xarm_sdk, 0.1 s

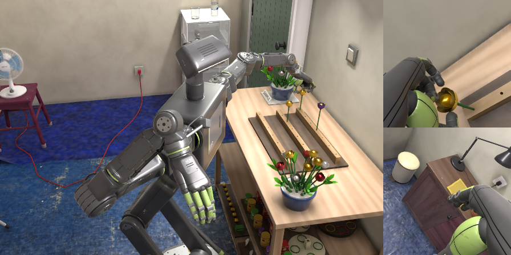R 199 -458 434, -1 -1 -100, 82 -57 0, 96, tips 15 -12 123, 21 106 124, 4 106 125, -13 107 122, -28 104 102. L 326 813 152, -1 0 -100, -86 -51 1, 28, tips 16 -17 107, 16 -77 107, 6 -44 74, -9 -40 66, -21 -39 60. Base. Camera 472 -1177 1149, -31 79 -53, 93 36 -2
right.set_servo_cartesian([199.0, -458.5, 434.2, -179.9, 0.5, 55.6])
right.set_gripper_position(850)
right.move_thumb(15.0, -12.0, 123.1)
right.move_index(21.1, 105.7, 124.2)
right.move_middle(4.0, 106.3, 125.3)
right.move_ring(-12.5, 106.7, 121.6)
right.move_little(-28.1, 104.4, 102.2)
left.set_servo_cartesian([326.3, 813.0, 151.5, 179.5, 0.2, -59.6])
left.set_gripper_position(250)
left.move_thumb(16.4, -16.9, 106.6)
left.move_index(16.3, -76.7, 107.3)
left.move_middle(6.4, -43.6, 73.7)
left.move_ring(-9.5, -39.8, 66.1)
left.move_little(-21.3, -39.4, 59.6)
base.move(0.0, 0.0, 0.0)

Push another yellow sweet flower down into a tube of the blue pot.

right.set_servo_cartesian([199.1, -458.4, 434.2, -179.8, 0.4, 55.6])
right.move_thumb(14.9, -12.0, 123.1)
left.set_servo_cartesian([326.3, 813.2, 151.4, 179.6, 0.1, -59.6])
left.set_gripper_position(185)
left.move_thumb(16.4, -21.9, 106.6)
left.move_index(16.3, -71.7, 107.3)
left.move_middle(6.4, -43.6, 74.7)
left.move_ring(-9.5, -39.8, 65.8)
left.move_little(-21.2, -39.1, 59.2)
